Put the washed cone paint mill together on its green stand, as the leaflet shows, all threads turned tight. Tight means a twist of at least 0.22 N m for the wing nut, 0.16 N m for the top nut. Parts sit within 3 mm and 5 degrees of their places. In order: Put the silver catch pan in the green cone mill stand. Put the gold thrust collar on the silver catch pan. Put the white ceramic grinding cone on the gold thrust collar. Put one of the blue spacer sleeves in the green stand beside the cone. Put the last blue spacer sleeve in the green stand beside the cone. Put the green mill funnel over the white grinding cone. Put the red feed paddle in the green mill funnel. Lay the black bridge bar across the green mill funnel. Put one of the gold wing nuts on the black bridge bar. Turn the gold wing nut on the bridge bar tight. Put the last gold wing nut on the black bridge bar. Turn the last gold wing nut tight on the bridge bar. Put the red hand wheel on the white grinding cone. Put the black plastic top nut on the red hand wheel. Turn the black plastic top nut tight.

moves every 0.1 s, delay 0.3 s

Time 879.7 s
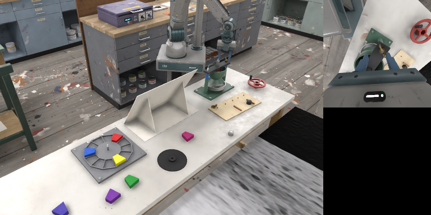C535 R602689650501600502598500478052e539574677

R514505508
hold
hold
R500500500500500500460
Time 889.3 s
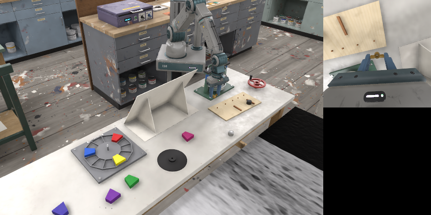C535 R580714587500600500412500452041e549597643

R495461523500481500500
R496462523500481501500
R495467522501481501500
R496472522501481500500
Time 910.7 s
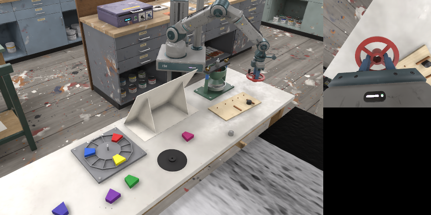C535 R656718646501600500501500400037e586607660

R471464496500480501500
R472464497500481500500
R472465497500481500500
R471466497500481501500
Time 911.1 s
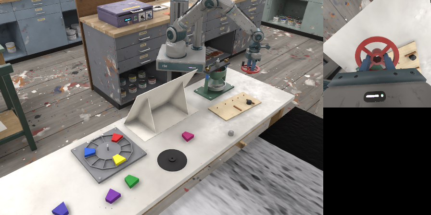C535 R644702644500600500527500404037e572595660

R472469497500481501500
R472473497501481501500
R472478496501480501500
R472482496500481500500
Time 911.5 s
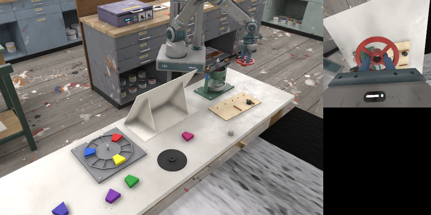C535 R633687643500600500553500415037e558585664

R472485497500481500500
R472486497500481501500
R472487497501481501500
R472488497501481501500
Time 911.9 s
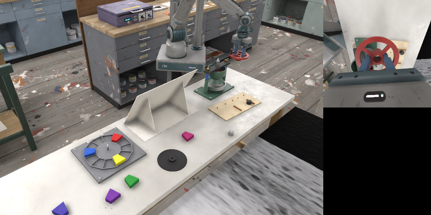C535 R621678641500600500575500434037e547579668

R471488497500481500500
R472490496500480500500
R472492497500480501500
R473495497500481501500
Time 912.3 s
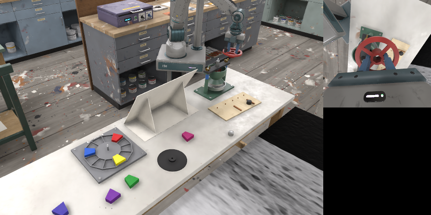C535 R610672640500600500590500457037e538575674

R474500497500484500500
R477505498500488500500
R481506497
R487505498500498501500
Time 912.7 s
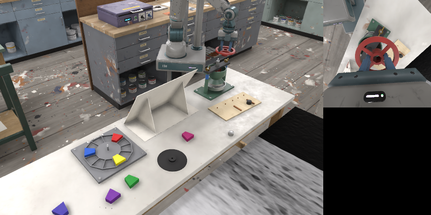C535 R598669638500600500599500484037e532571683

R493502499
hold
hold
hold
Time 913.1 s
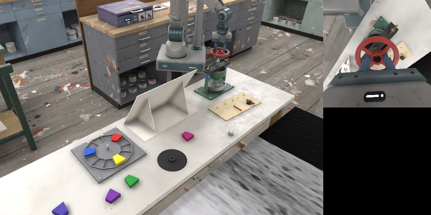C535 R590671637500600500600500495037e530570687

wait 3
R500505501501500498500e496501494
R501511501501500497500e495502490
R501514500e497503489
R501512501e500503491
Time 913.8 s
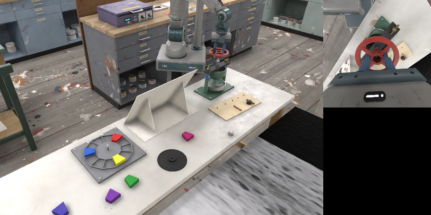C535 R590672637500600500600500495037e530570687

R501506501e501501495
Re500500498
hold
hold
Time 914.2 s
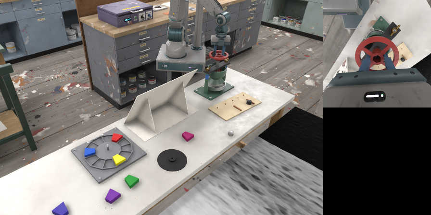C535 R590677637502600501600498495037e529571683

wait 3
R500502500
R499505500
R499506500
R500505500
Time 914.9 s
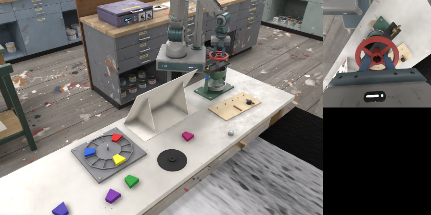C535 R590677637502600501600498495037e529571682

R500503500
hold
hold
hold
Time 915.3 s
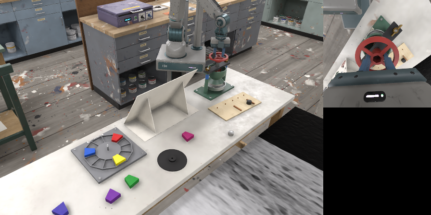C535 R590679637502600501600498495037e529572680

R500505500
R500510500
R500512500
R500511500
R500512501
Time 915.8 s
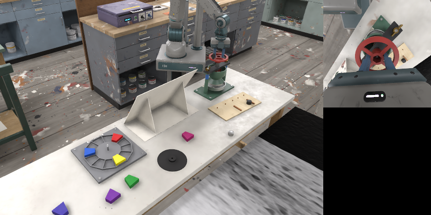C535 R590681637502600501600498495037e529572679

R499511500
R499507500
hold
hold
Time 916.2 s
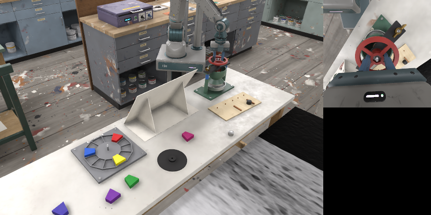C535 R590686637502600501600498495037e529574675

R500501500500500500515
hold
hold
hold
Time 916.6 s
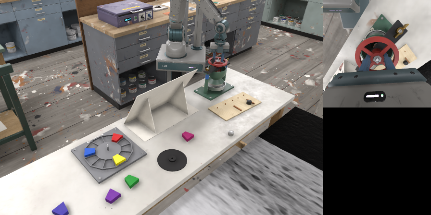C535 R590687637502600501600498495037e530574674

hold
R500500500
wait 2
R500487500
R500472500
R503459498
R507455494
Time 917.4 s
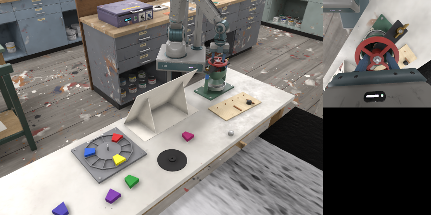C535 R590688637502600501600498495052e530574673

R519467482501498500500
R529484471501496500500
R535502463500495501500
R536513463499495501491
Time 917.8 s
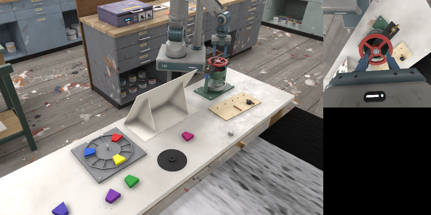C535 R591673636502600500600498495052e529571683

R534524468499495501500
R531532470500496500500
R527538473500496500500
R525541475499496500500
